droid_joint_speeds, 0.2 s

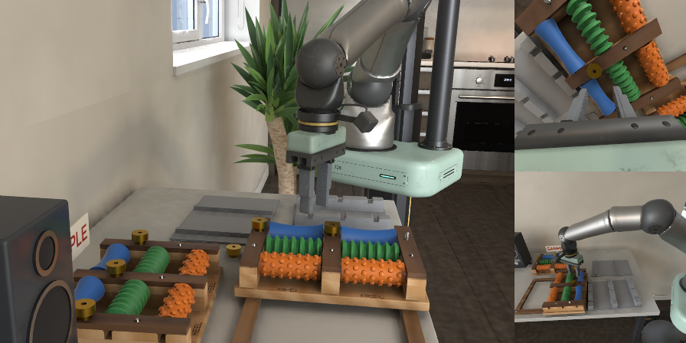R joints -41 52 -40 72 34 67 88, 638 211 121, 0 0 -100, 100 3 0, 40. Torso joints 478. Base. Camera 1411 676 409, -77 -58 -26, -61 80 2

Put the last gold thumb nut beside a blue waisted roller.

[0.47, -0.06, 0.15, 0.01, -0.15, -0.04, -1.23, 0.62, 0.002, 0.000, 0.000, 0.00]
